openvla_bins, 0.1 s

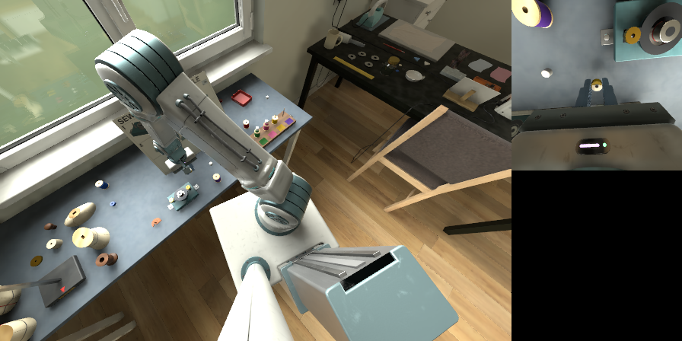R -310 -2 798, -1 42 91, -74 60 -29, 19. Base. Camera 763, 0 -43 -90

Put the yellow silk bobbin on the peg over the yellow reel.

141 116 129 128 128 128 21 128 128 128
